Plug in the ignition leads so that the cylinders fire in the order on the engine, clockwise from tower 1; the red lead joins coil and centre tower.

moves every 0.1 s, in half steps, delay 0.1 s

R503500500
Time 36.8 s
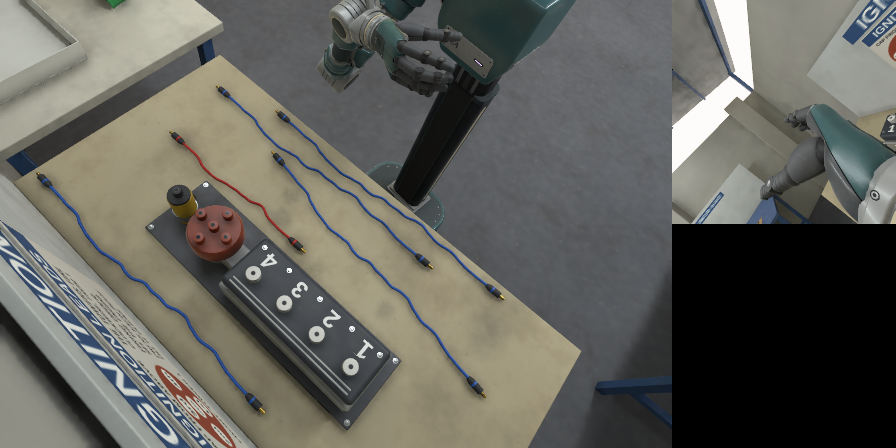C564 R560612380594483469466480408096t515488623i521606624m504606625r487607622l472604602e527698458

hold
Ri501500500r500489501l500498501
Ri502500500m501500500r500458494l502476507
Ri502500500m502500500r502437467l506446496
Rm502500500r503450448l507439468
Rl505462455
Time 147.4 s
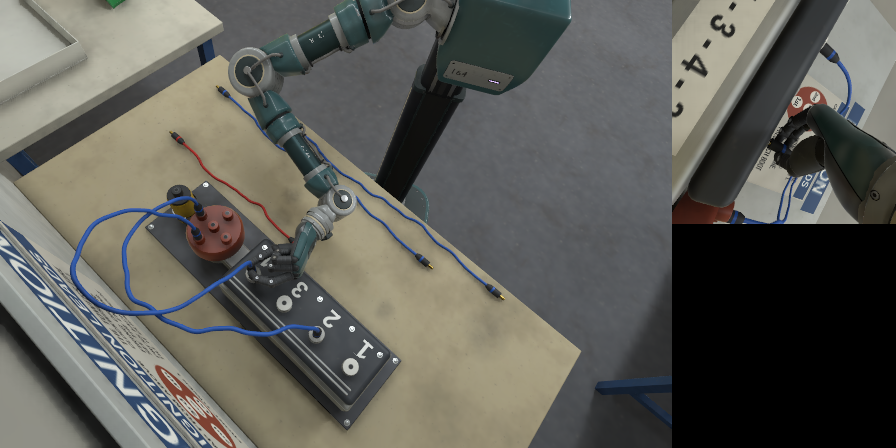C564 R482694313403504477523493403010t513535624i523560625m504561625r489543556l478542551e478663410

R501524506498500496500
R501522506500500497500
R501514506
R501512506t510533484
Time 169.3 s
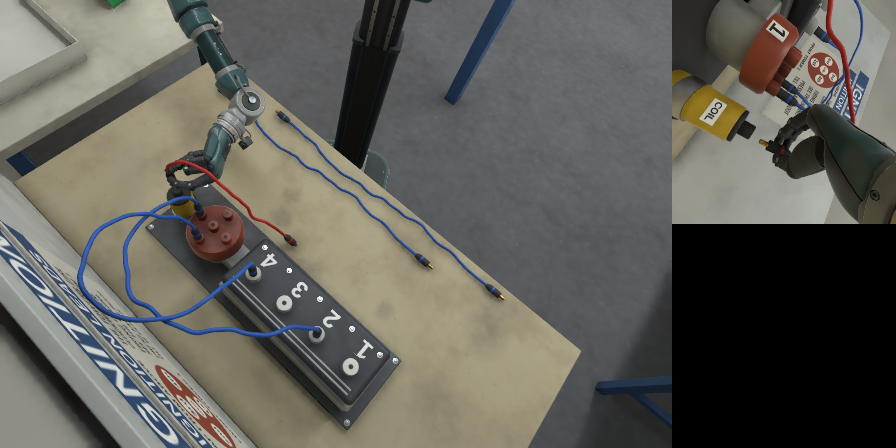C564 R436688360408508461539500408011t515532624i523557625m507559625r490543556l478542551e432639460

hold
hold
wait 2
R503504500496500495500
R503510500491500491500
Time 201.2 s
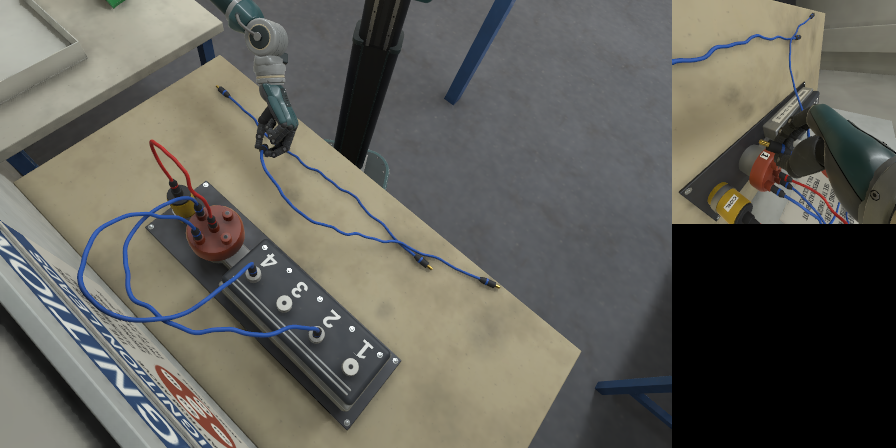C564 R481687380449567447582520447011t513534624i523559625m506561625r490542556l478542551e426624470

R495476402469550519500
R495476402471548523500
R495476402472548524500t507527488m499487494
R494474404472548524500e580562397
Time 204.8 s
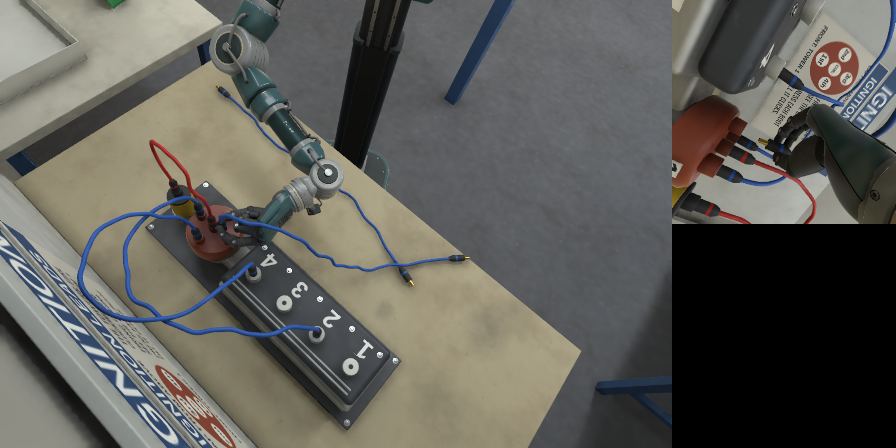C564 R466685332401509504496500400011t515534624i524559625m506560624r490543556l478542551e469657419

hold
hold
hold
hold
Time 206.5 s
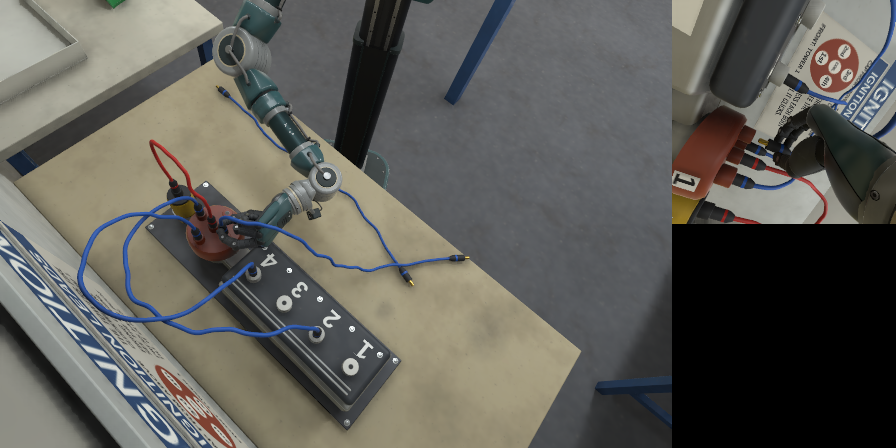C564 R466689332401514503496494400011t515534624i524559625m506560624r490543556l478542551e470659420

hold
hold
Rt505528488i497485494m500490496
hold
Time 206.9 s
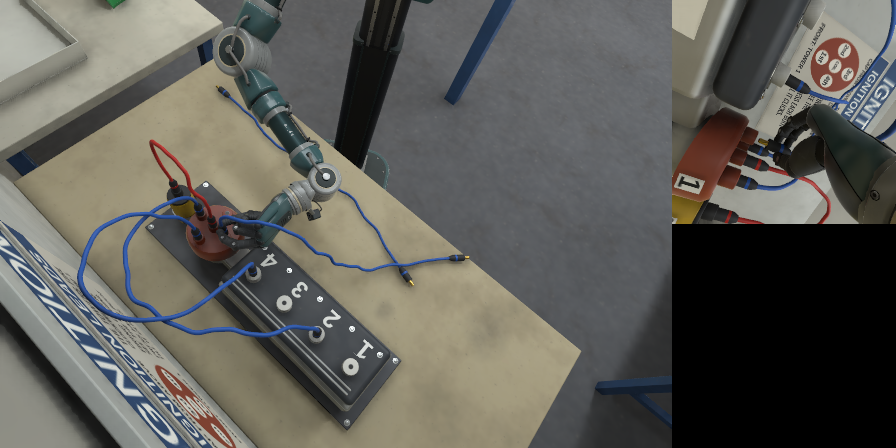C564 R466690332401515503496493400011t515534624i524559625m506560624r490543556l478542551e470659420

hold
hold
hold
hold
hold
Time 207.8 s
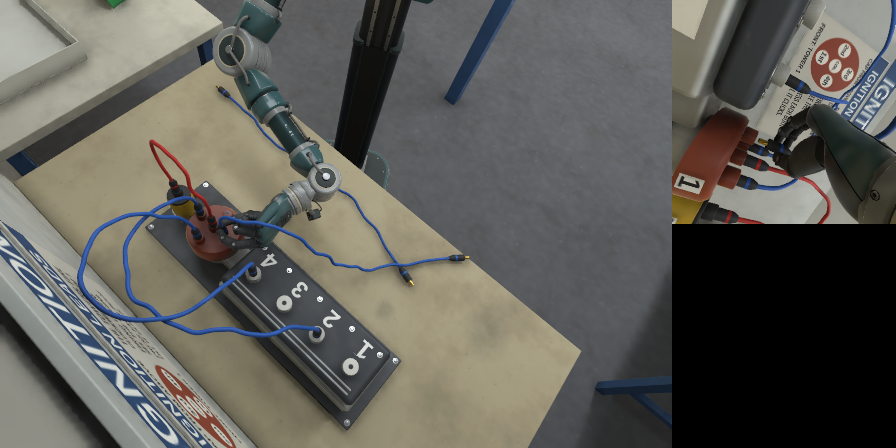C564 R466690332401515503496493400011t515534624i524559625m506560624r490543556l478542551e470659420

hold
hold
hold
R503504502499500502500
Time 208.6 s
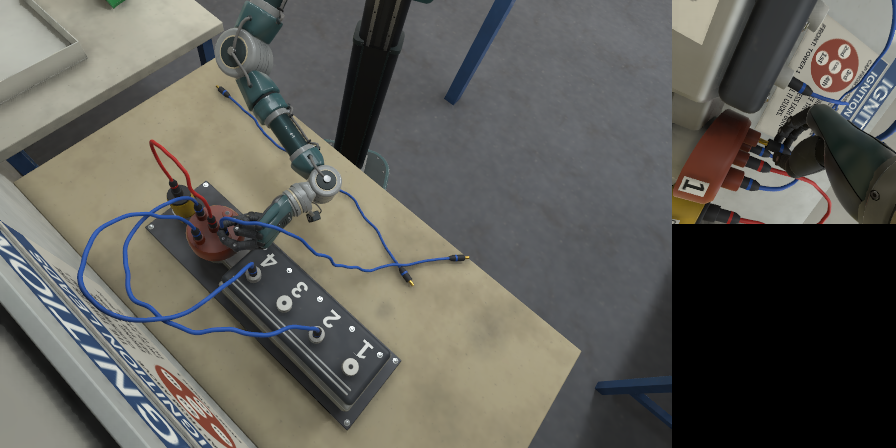C564 R466691332401513503496492400011t515534624i524559625m506560624r490543556l478542551e471660420

hold
hold
hold
hold
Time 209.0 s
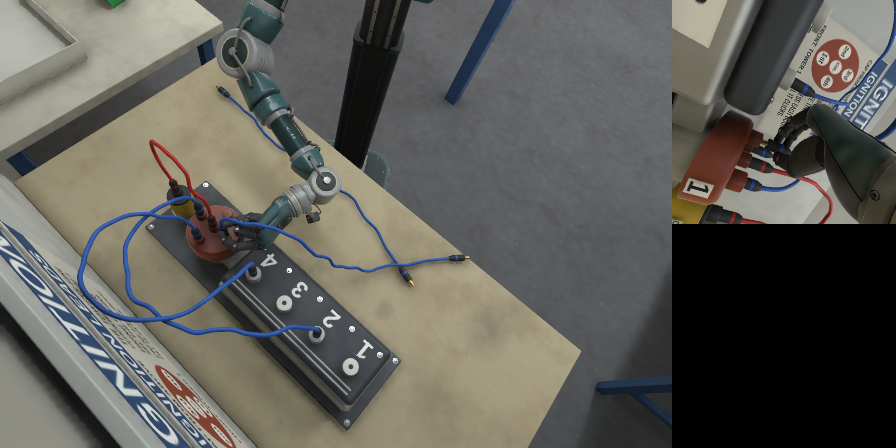C564 R466692332401513503496492400011t515534624i524559625m506560624r490543556l478542551e472660420

hold
R503506502498500499500t506533484i496481492m499487494
R502514504497500498500t507535483m499486493
R504520505495500496500
R504518505494500498500i496481491
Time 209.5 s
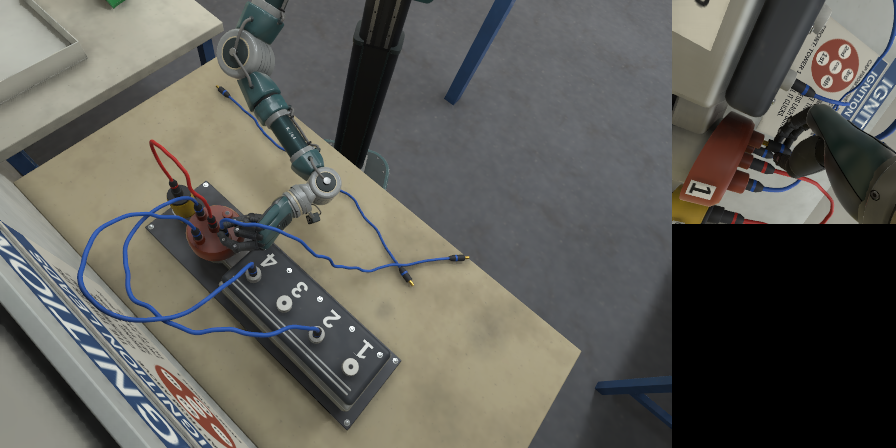C564 R466693332401514503496490401010t514534624i524559625m506560624r490543556l478542551e472660420

R504518505495500496500
R502520507495500496500
R502520507498500496500
R502514507500500497500
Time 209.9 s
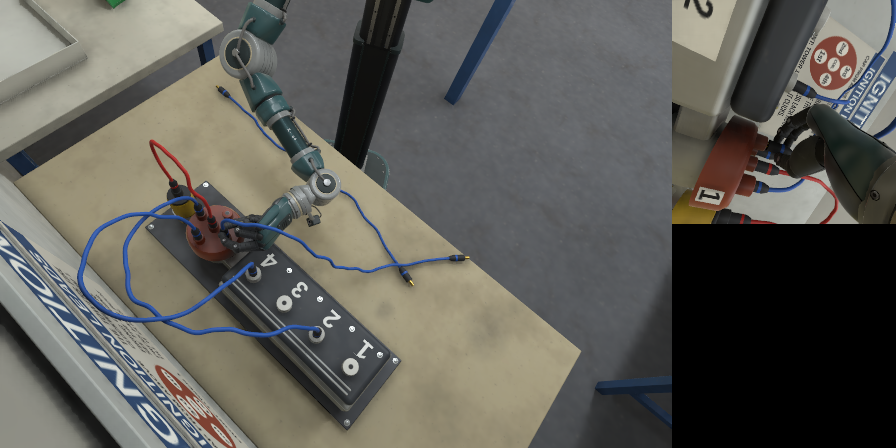C564 R466695332401515502496486401010t513534624i525558625m506560624r490543556l478542551e473661421

R502512507
R502514507
Rt510535482i495480491m500485493
hold
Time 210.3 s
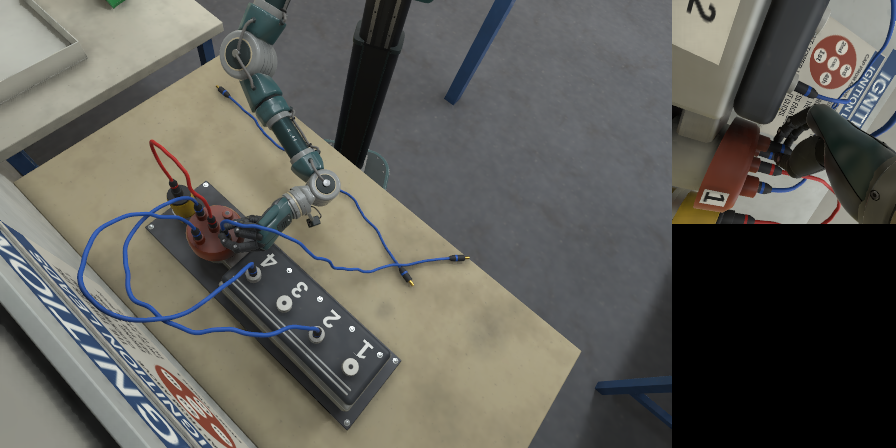C564 R466695332401516502496484401010t513534624i525558625m506561624r490543556l478542551e473662421

hold
Rt506534483i491486494m498485493
hold
R502498501500500500500t503518494i496493498m499492497
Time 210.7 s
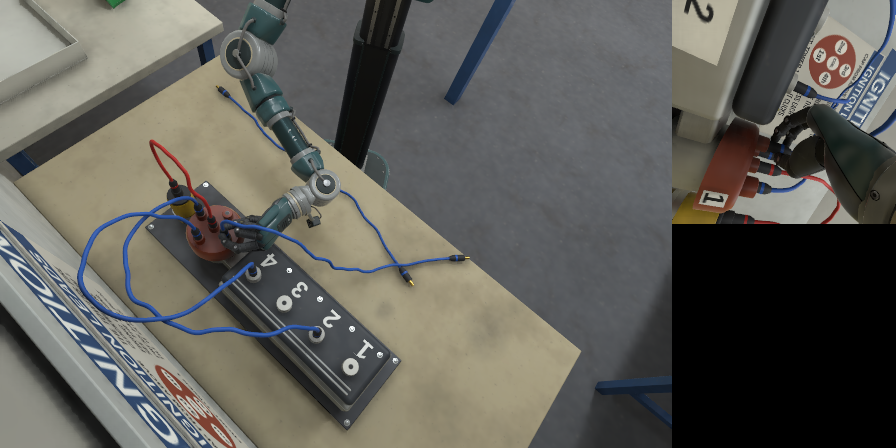C564 R466695332401516502496484401010t513534624i529557624m507561624r490543556l478542551e473662421

R502496504500500500500t503499500i504498499m502499499
R502492507503500500500t503498500i505499499m502500499
R501490508t502499500i503500499m501501499
R505488506t501498500i501501500m500501500
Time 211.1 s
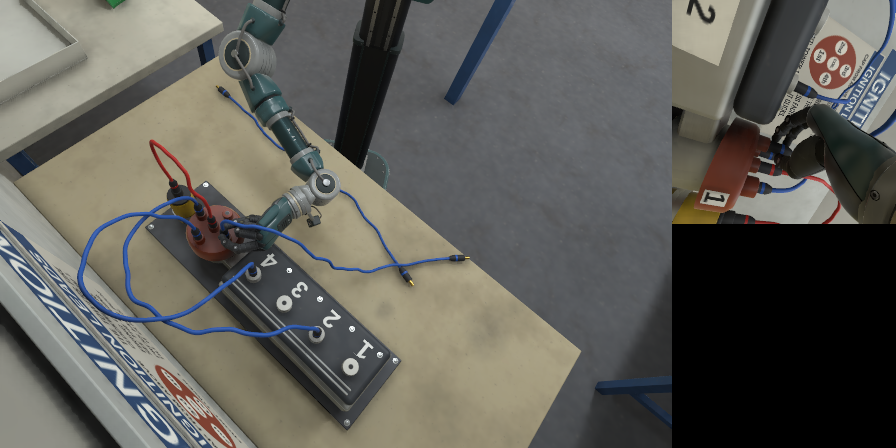C564 R466695332401516501496485401013t513532624i530559625m508563625r490543556l478542551e472662421

R508486506t500497500i500502500m500502500
R518484503t501494500i497507500m499506500r500498504l500499501
R530484502i495507500m499506500r500499504l501498505
R547480500500498497500i494505500m499503500r500498507l500499504
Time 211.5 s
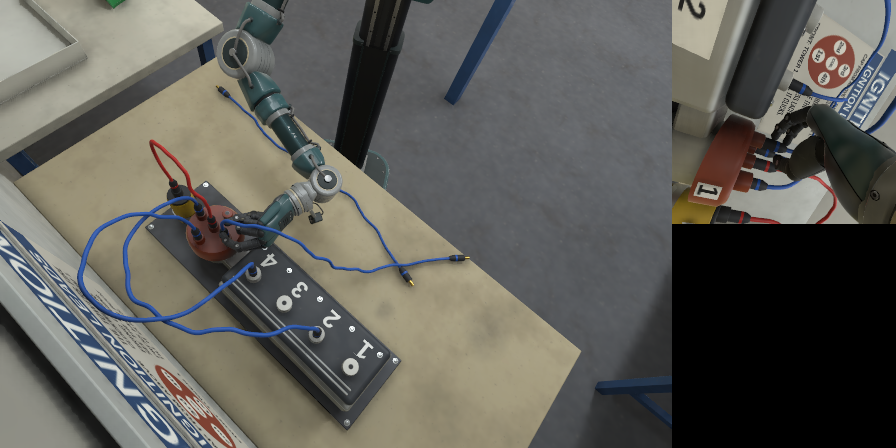C564 R467693333401516502496486401020t514529624i531563625m508566624r490542557l478541551e472661421

R560470499496494492500i496501501m499499501l500499503
R563458502493488482500r500499505l501498503
R557450507490478470500i499500500r500500502l501499503
R549446508488472462500t501499501r500500502e456490520
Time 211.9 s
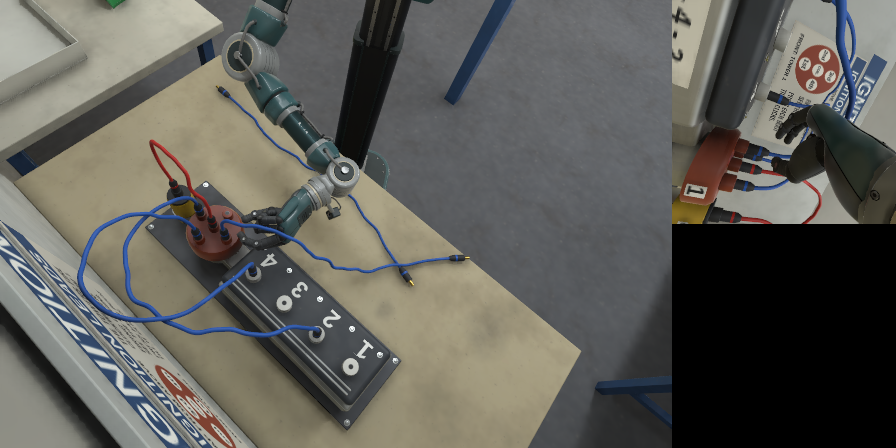C564 R478687333403522497499483401027t514526624i525568626m506568625r490540564l478539556e474662420

R544446507488468459500e452486522
R545448506491468459500i500501500m500501500l500500501
R550452507492468460500l500500501
R553456509494466461500t500499500m500502500l500500501
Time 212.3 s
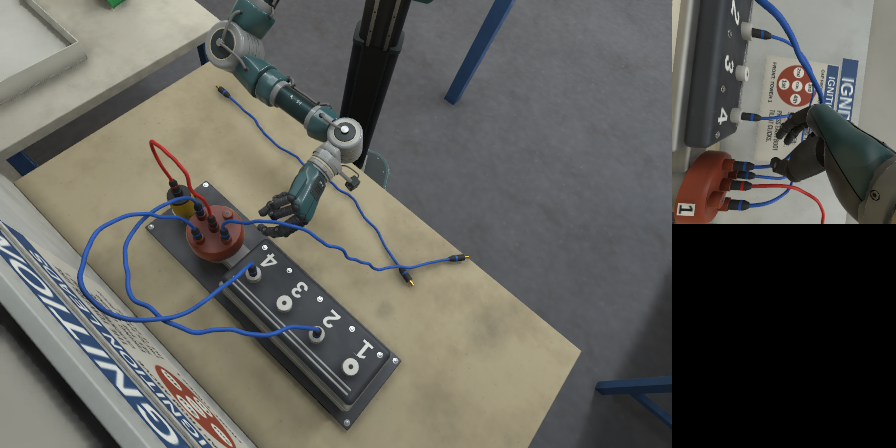C564 R488678333416547475514474404028t515525625i524568625m506568625r490540566l479539558e465660425

R553458509494466461500i499501500m500502500
R553462509497464460500m500503500
R554466507497464460500i500501500
R553472509498464462500t500499500i500501500e466482520
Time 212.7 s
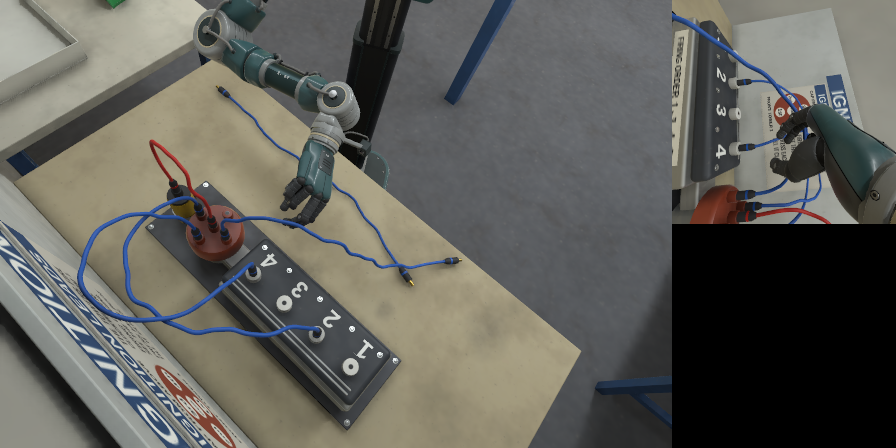C564 R499670334441567455528465411030t515524625i523569625m506570625r490540566l478539559e458658430

R553474509501464461500
R551476508503462462500t500499500i500501500
R550478507503462465500
R548480505502466470500
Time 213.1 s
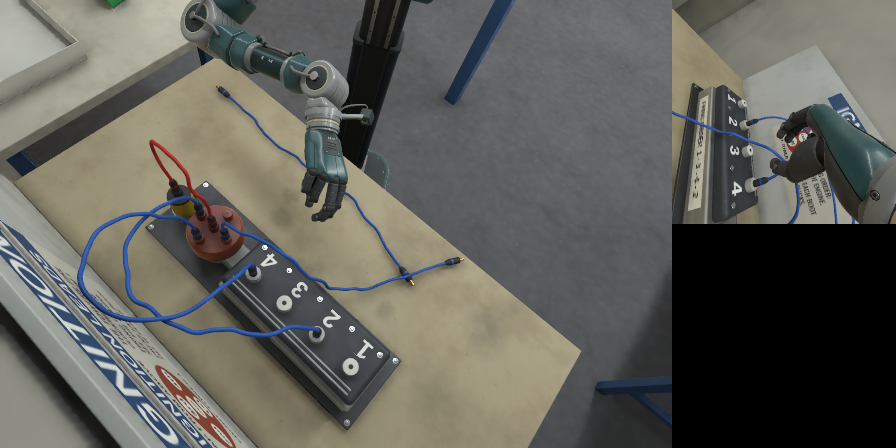C564 R511665334474579444539456419032t515524625i524570625m506571625r490540566l478539559e452655433

R546478504503474475500
R544482505502482484500
R539486504501490491500
R529492504
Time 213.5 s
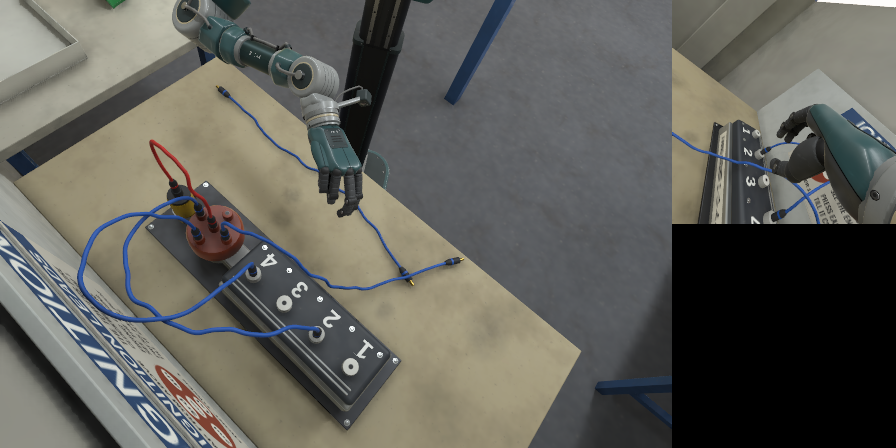C564 R521661335499582443546450427032t515523625i524570625m506571625r490540566l478539559e450652433

hold
hold
hold
hold
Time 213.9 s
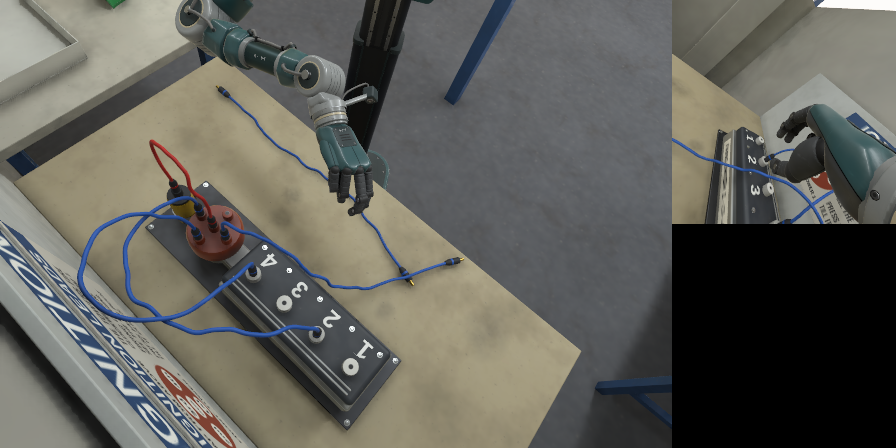C564 R525660335501582443546449427032t515523625i524570625m506571625r490540566l478539559e451652432

hold
hold
hold
R503500502 B501502499
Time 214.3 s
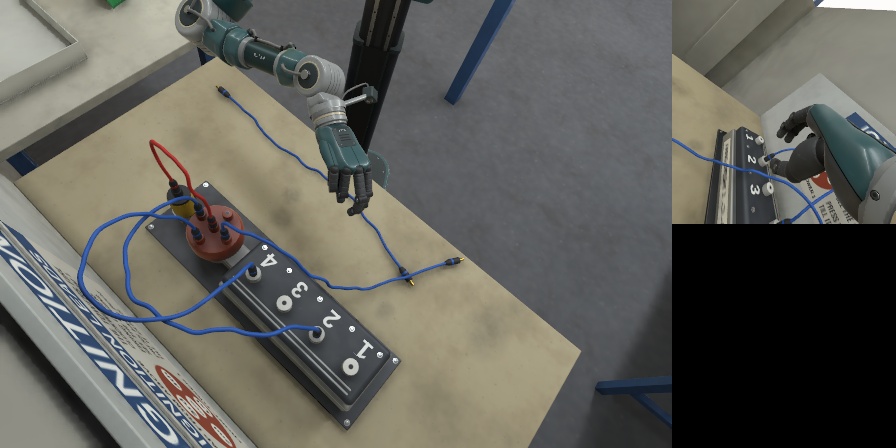C564 R524660335501582443546449427032t515523625i524570625m506571625r490540566l478539559e451652432

B504509496
B509520491
B514531486
B518541482
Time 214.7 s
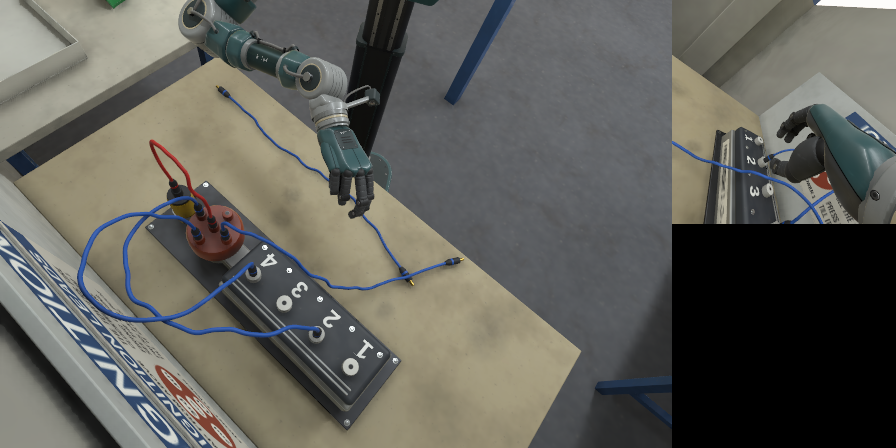C564 R526660333500582443545449426032t515523625i524570625m506571625r490540566l478539559e454652431

R506500499 B522549478
B526555475
B528559472
B529563471
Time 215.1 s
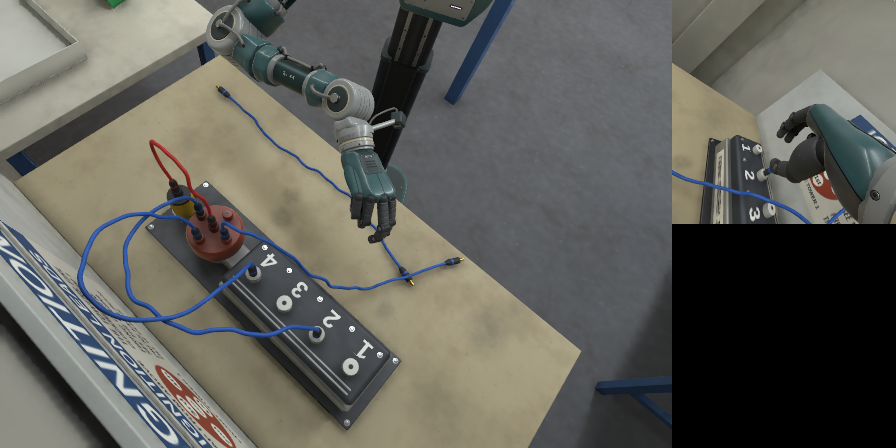C564 R535660321497582443540449424032t515523625i524570625m506571625r490540566l478539559e468652424

B530564470
B530564470
B529561471
B527558473
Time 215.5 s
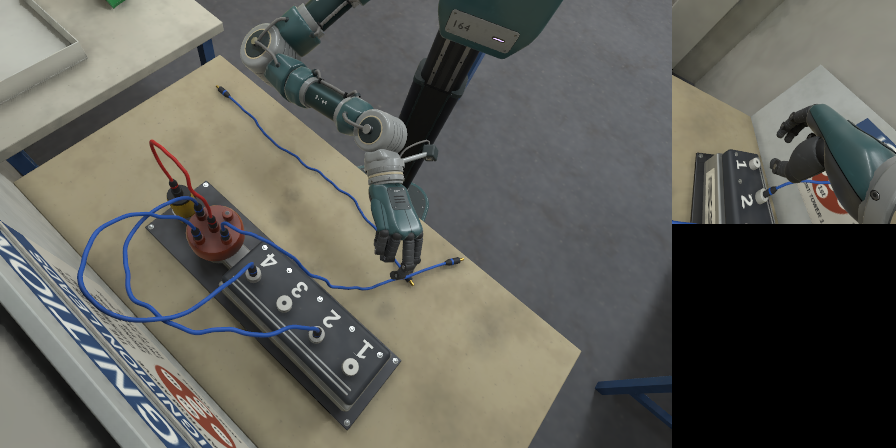C564 R544661305492582444533449420032t515523625i524570625m506571625r490540566l478539559e486652414

B524552476
B521545479
B517536483
B512526488
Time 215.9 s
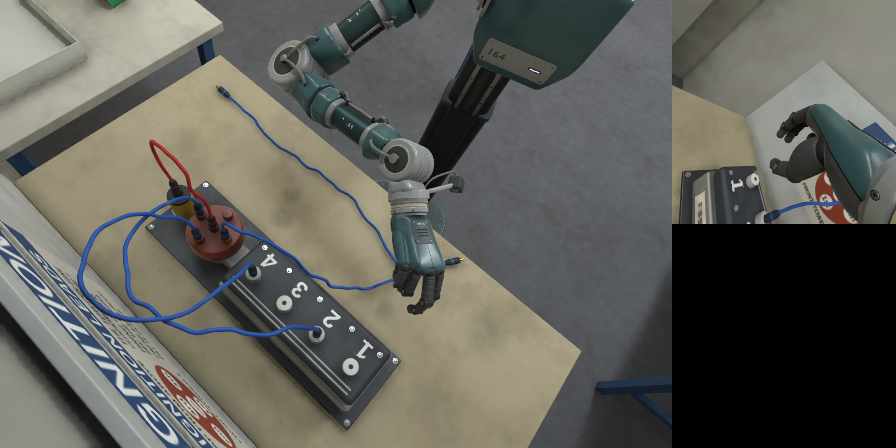C564 R551661292488582445528449418032t515523625i524570625m506571625r490540566l478539559e500652404

B507516493
hold
hold
hold
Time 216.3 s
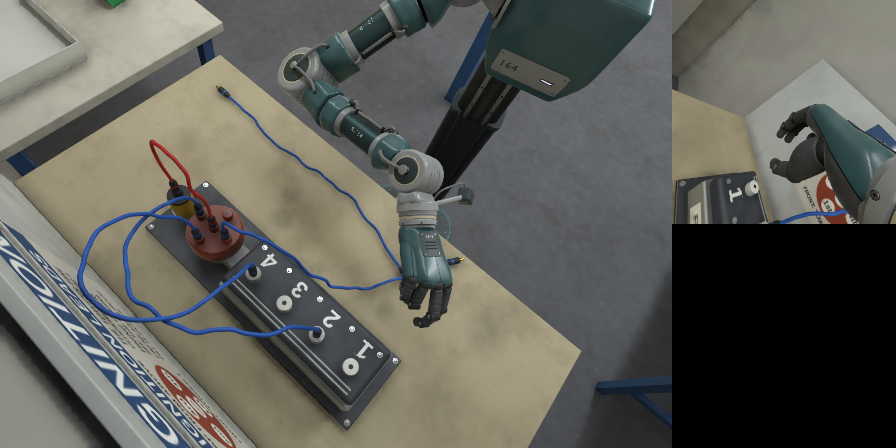C564 R553661288487582445527449418032t515523625i524570625m506571625r490540566l478539559e505652400

hold
hold
hold
hold
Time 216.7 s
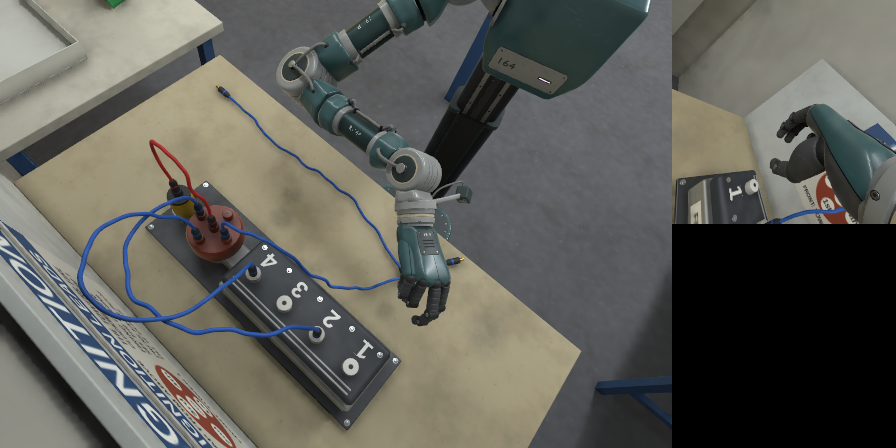C564 R552661288487582445527449418032t515523625i524570625m506571625r490540566l478539559e505652400

hold
R512508511503500500500
R526518522506498499500
R541530535510496497500
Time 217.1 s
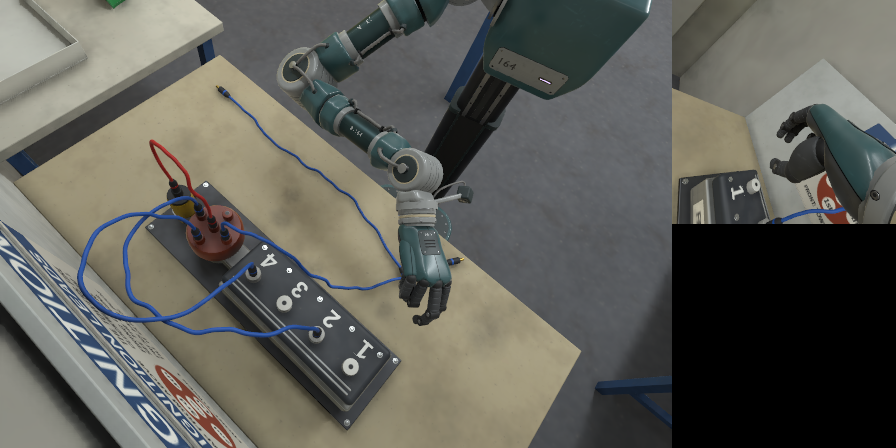C564 R553662289487583446527450417032t515523625i524570625m506571625r490540566l478539559e505652400

R550538544512496497500
R560548556518494496500
R569556565524494495500
R574560569525494493500
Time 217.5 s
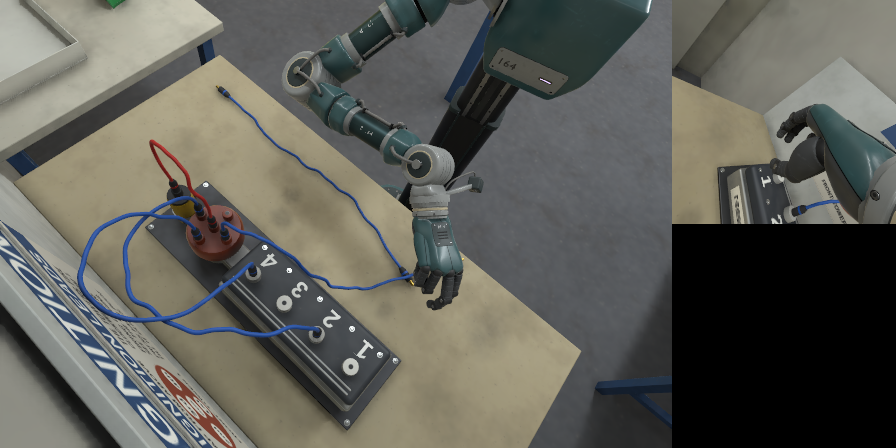C564 R564670299491588454528458414032t515523625i524570625m506571625r490540566l478539559e507656402

R578562569525494493500e521526508
R575562570525494493500e522526506
R575562570525496493500e527530507
R574562569525496493500
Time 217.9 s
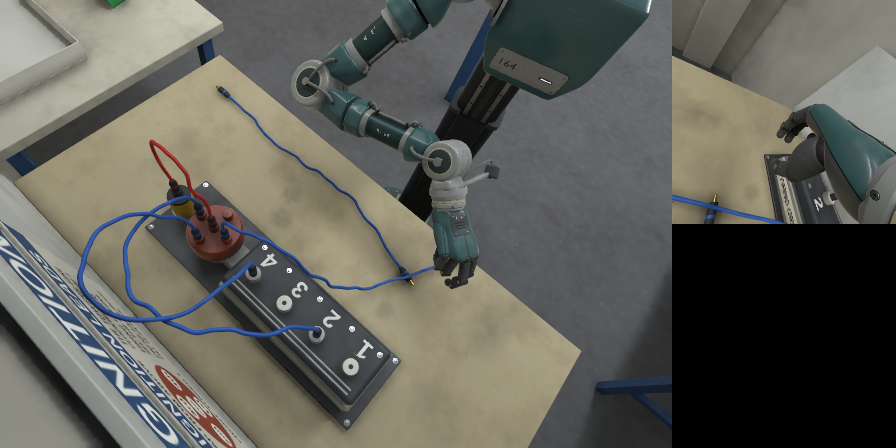C564 R579683314498595470530472409032t515523625i524570625m506571625r490540566l478539559e512662404

R573564566525496493500
R570572563525496493500
R563582556525498493500
R547592541523498492500
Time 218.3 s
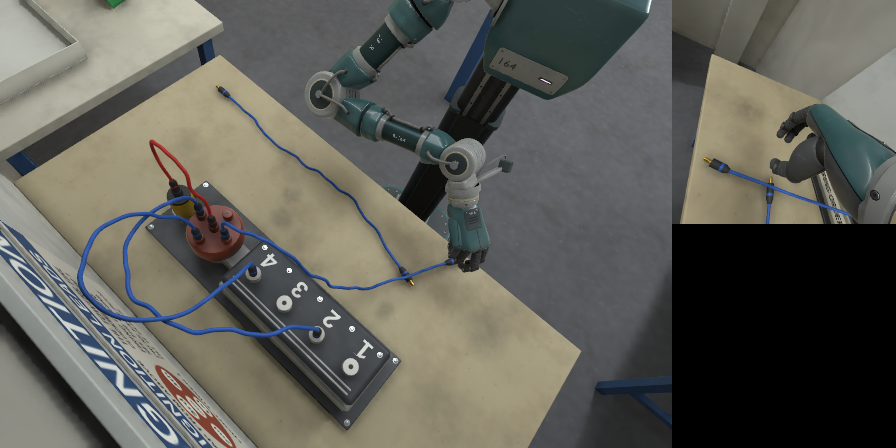C564 R593698328503599487531487406032t515523625i524570625m506571625r490540566l478539559e519669407

R533596526521498491500
R515588513516500495500e510508510
R506574505512500497500
R501554498
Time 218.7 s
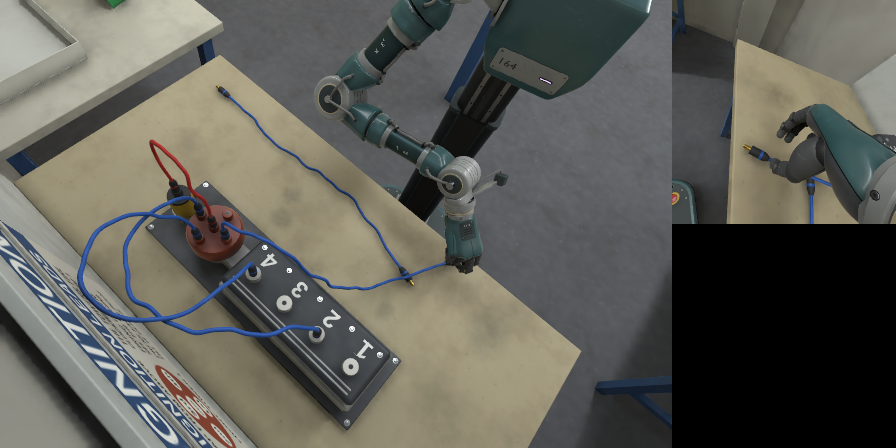C564 R599716334507600501531498405032t515523625i524570625m506571625r490540566l478539559e524674410

R503538500503500500500
R502518501
hold
R502500501
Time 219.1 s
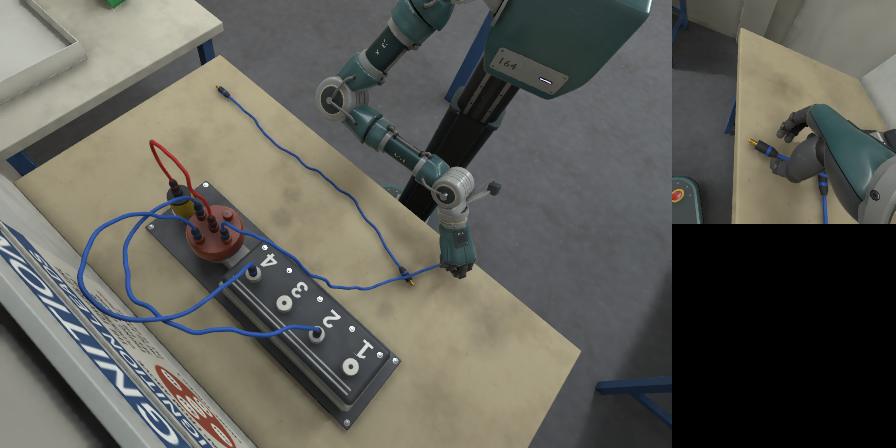C564 R599723333508600503531500405032t515523625i524570625m506571625r490540566l478539559e526674410

hold
Rm500499500
R506502502499500502500
R510502503498502506500t500501500i500499500m500498500
R514504505499504509500
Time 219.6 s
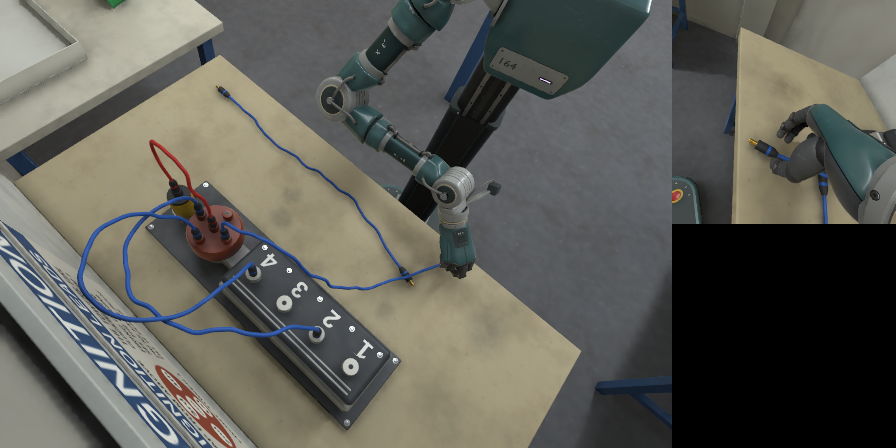C564 R599723334507600502531500405032t515523625i524570625m506570625r490540566l478539559e526675411

R514504505497502508500i500498500
R511506505497502508500t500501500
R509508504498502506500
R508510503499502504500
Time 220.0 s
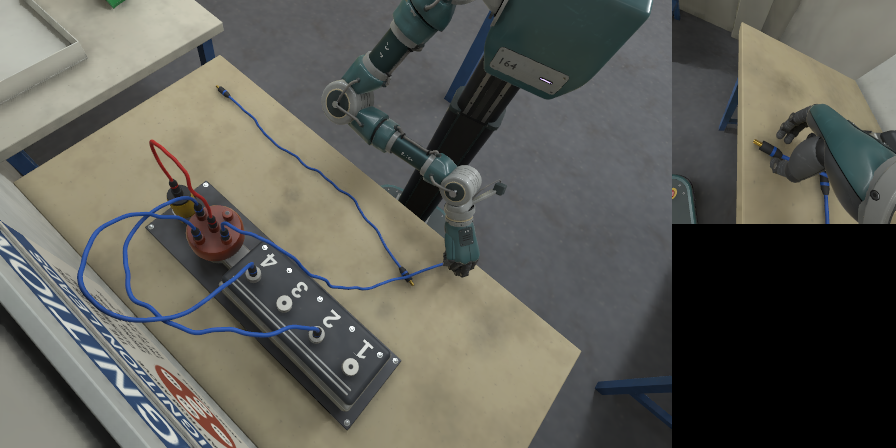C564 R601724334502600500529500404029t515525625i524568625m506569625r490540566l478539559e529677411

R505512504
R503512502
R502510501
R503510500
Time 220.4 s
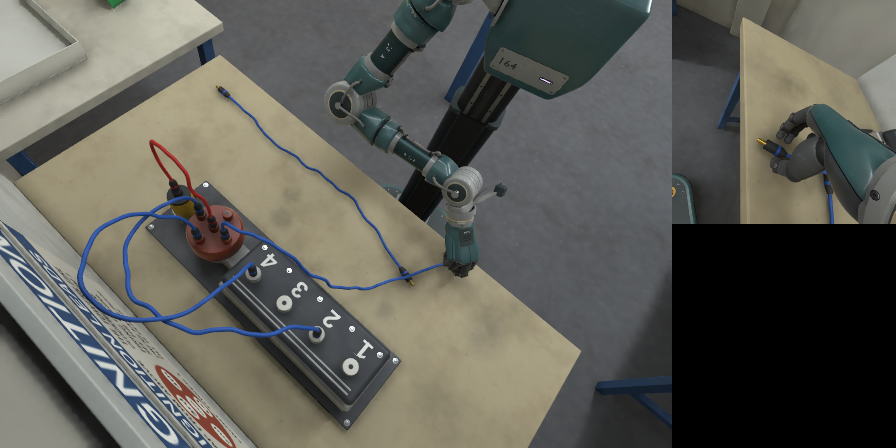C564 R602727335501600500529500404029t515525625i524568625m506569625r490540566l478539559e531678411

R503510500
R504512501
R503512502
R503512502
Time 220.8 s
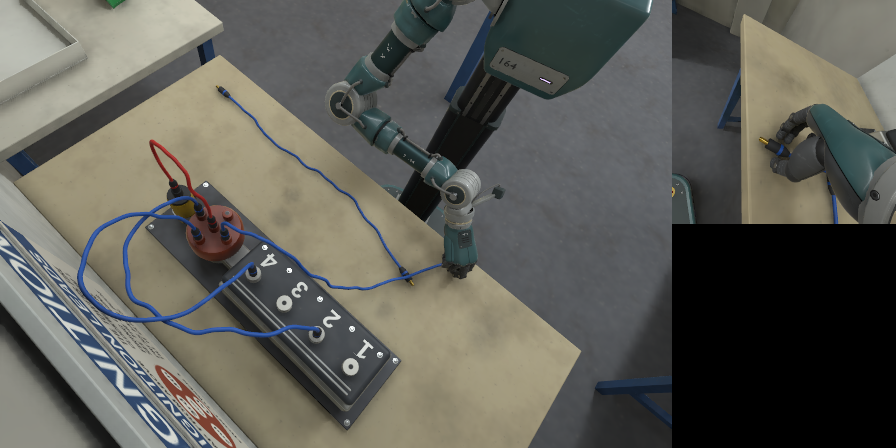C564 R602729335501600500529500404029t515525625i524568625m506569625r490540566l478539559e531678412

R502510501
R502510501
R502500501
hold
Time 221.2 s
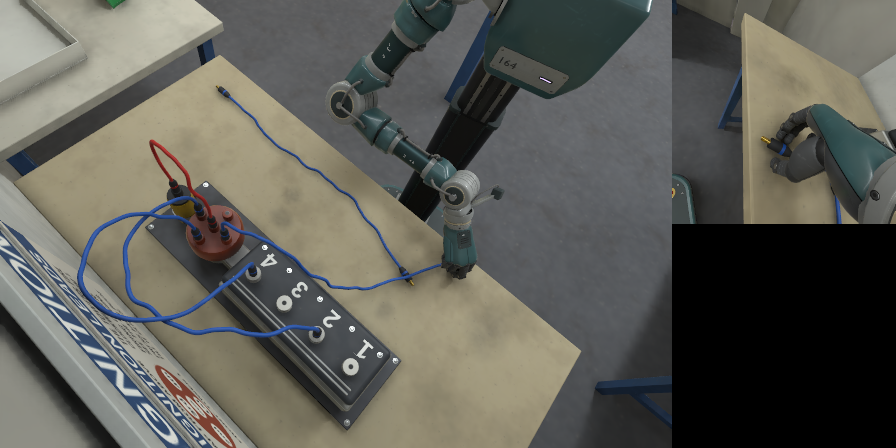C564 R602730335501600500529500404029t515525625i524568625m506569625r490540566l478539559e531678412

hold
hold
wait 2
R502496501t500506500i500496500m500495500
R502492501
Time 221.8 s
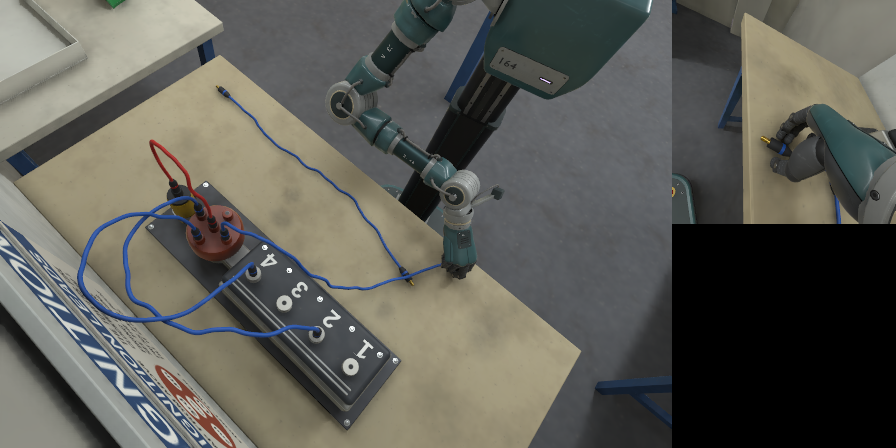C564 R602730335501600500529500404028t515525625i524568625m506569625r490540566l478539559e531678412

Rt500506500i500495500m500495500
Rt500505500i500495500m500495500
Rt500505500i500495500m500495500
Rt500505500i500495500m500494500
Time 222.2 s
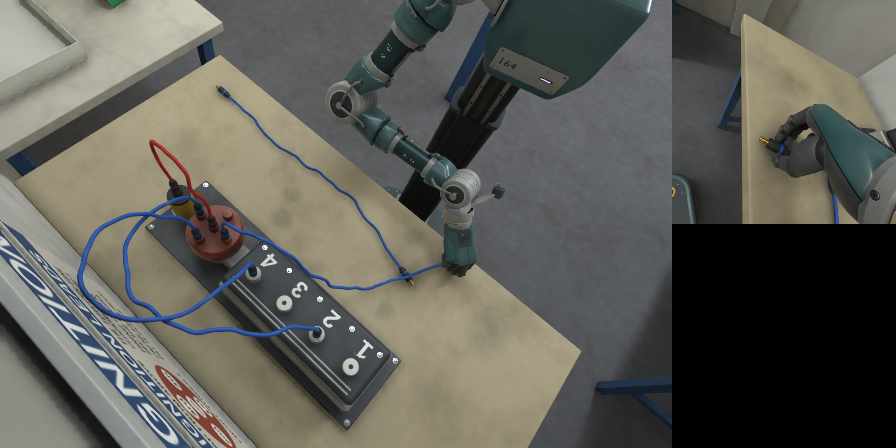C564 R602729335501600500529500404015t515532625i524562625m506562626r490540566l478539559e531678412

Rt500507497i500498499m500497498
Rt502518493i499493497m500493496r500500498l501501498
Rt503528488i498489495m499489493r500500497
Rt503528488i497487495m499487494r500500497l501501497
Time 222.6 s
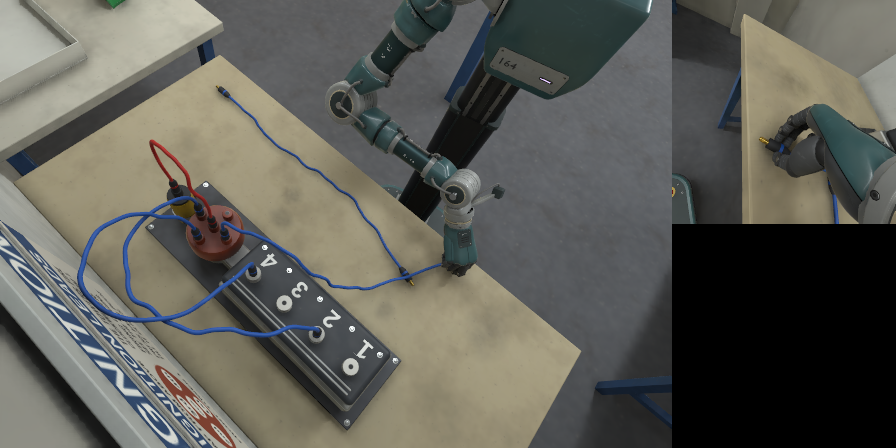C564 R602729335501600500529500404012t515534624i524561625m507561625r490540565l479539558e531678412

Rr500500497
Rr500500497l500500498
Rt503526489r500500497l500500498
Rr500500497l500500498
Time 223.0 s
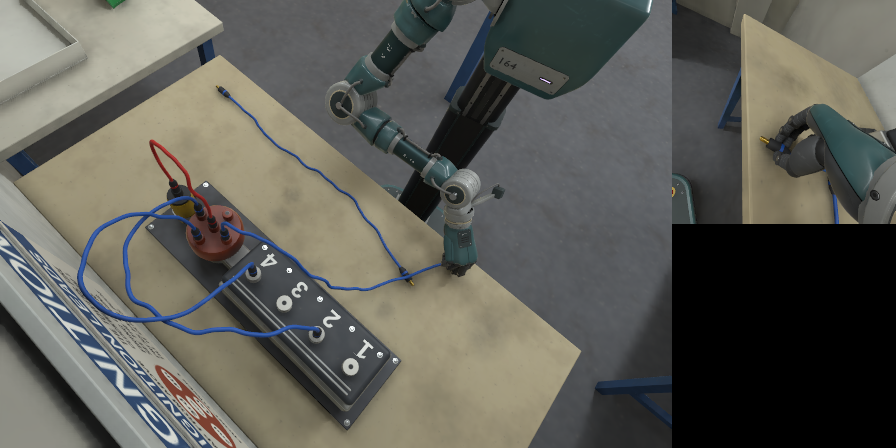C564 R602729335501600500529500404011t515535624i523561625m506561625r490540561l479540555e531678412

hold
Rr500501497l500501498
hold
hold
R502482501500498503500r500501499l500501499
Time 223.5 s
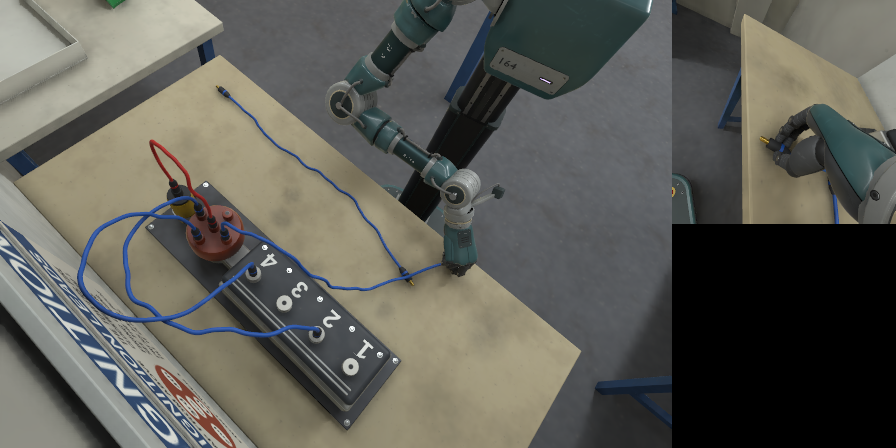C564 R602729335501600500529500404011t515535624i523561625m506561625r490541557l478541552e531678412

R502462501499498504500
R503438500499492512500
R501422498499486519500m499487494r500501499l500500499
R486408492500478530500
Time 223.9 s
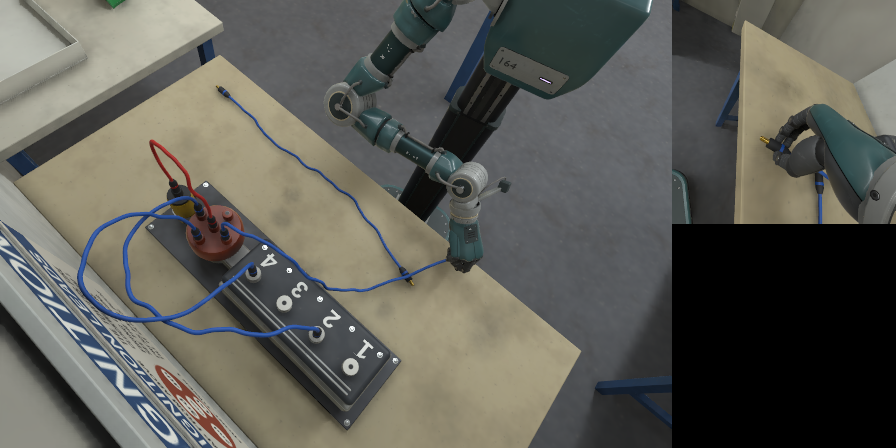C564 R601720335495600500533501405011t515535624i523561625m506561625r490542557l478542551e530677410

R463406486501474540500e475462422
R434418474499474546500e460448426
R415434468496474546500
R402452465496476546500
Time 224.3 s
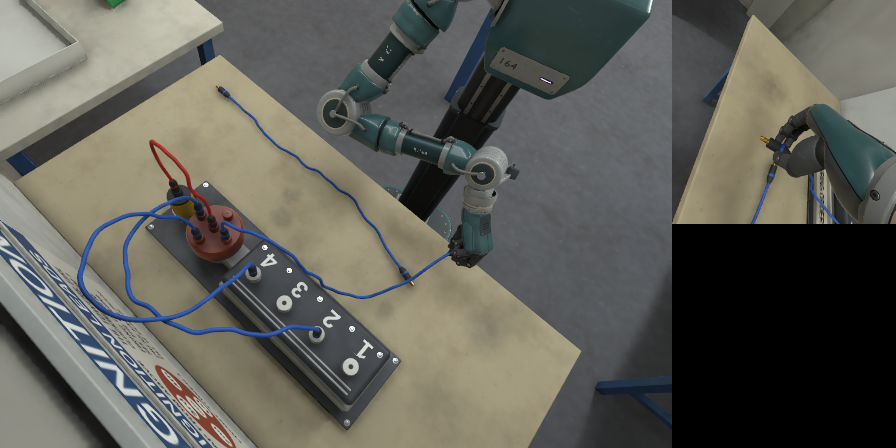C564 R591702331469595496547511412011t515535624i523561625m505561625r490542556l478542551e526671397

R397462465493480547500
R395468463489484546500
R395468463484486545500
R395470463484490543500
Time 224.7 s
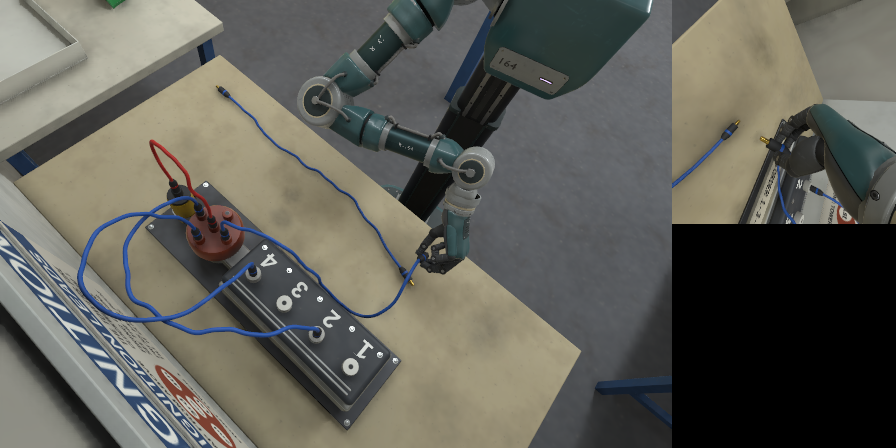C564 R568694323442580484553522418011t515535624i523561625m505561625r490542556l478542551e515659392

R394470462482494541500
R394470462478498541500e457458521
R394472462475500538500e461462526
R394472462474504536500e467470528
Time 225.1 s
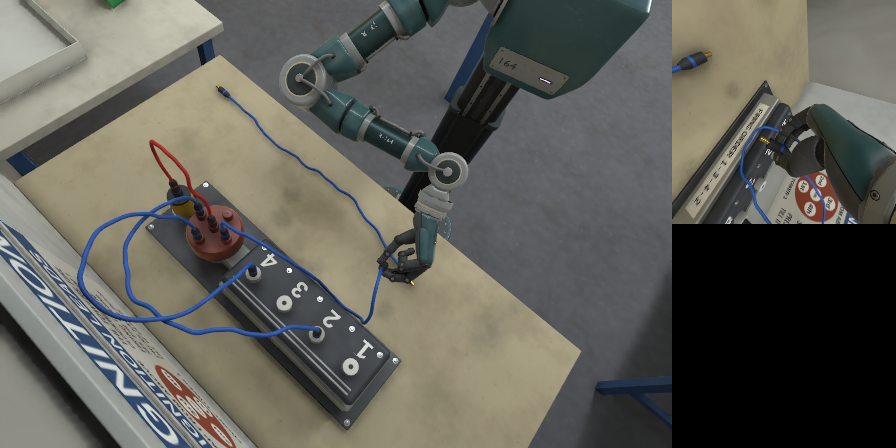C564 R545687314423557472549526417011t515535624i523560625m505561625r490542556l478542551e506650395

R392472461472508534500e474478528
R393472459469512532500e481484523
R393474459469514529500
R397486462468516526500
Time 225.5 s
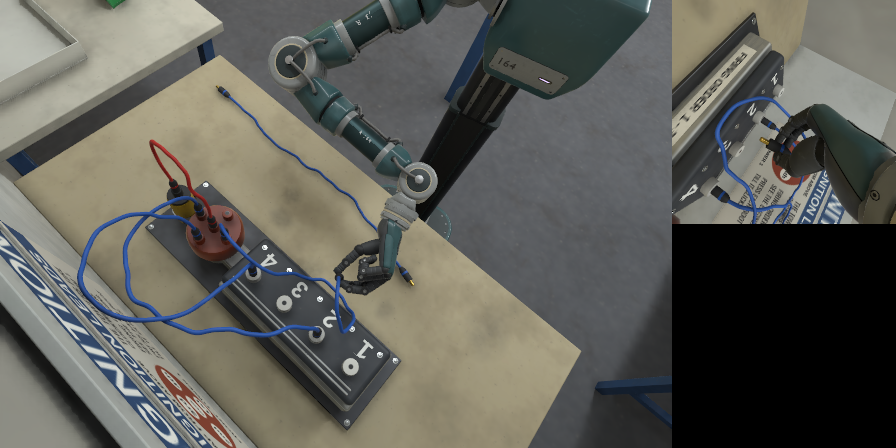C564 R522680306411532469538519410011t514535624i523560625m505561625r490542556l478542551e500645400

R402504465468518524500
R423528473473518517500
R446542483478514513500
R468540489486510509500
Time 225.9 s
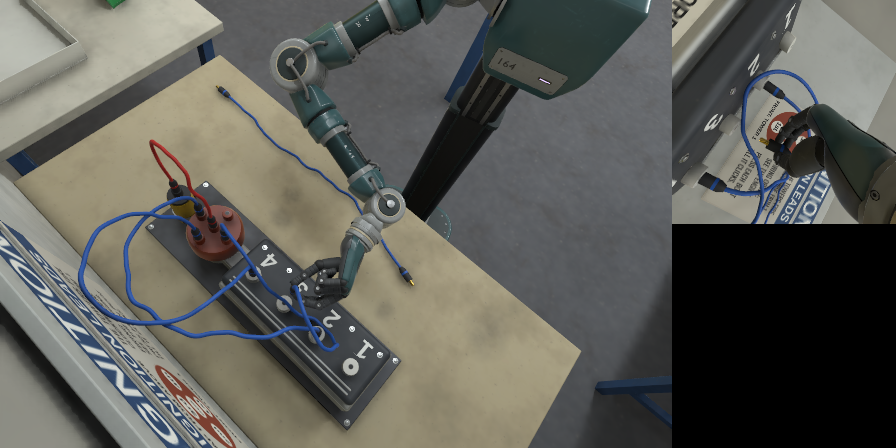C564 R503682300404513476525505403010t514535624i523560625m505560625r490542556l478542551e501647401

R481530496492506504500e511510491
R493514500
R500504500
R504502501
